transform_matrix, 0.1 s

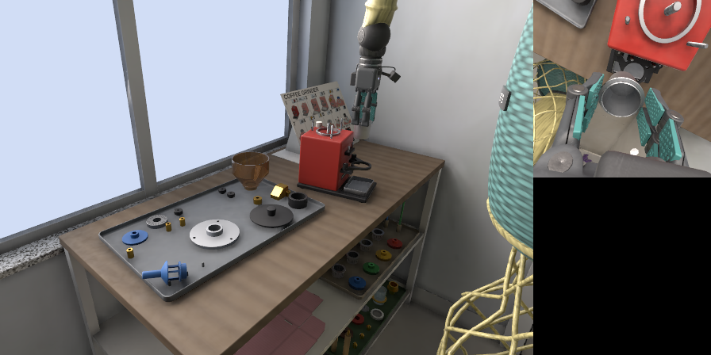R 473 -455 1046, 0 0 -100, -6 -100 0, 57. Base. Camera 301 628 1327, 38 -83 -42, -91 -42 1
matrix: 0.998 -0.065 0.001 0.473 -0.065 -0.998 0.004 -0.455 0.000 -0.004 -1.000 1.046; gripper: 0.057
base: 0.000 0.000 0.000

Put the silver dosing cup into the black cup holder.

matrix: 0.998 -0.066 0.000 0.464 -0.066 -0.998 -0.004 -0.478 0.001 0.004 -1.000 1.000; gripper: 0.047
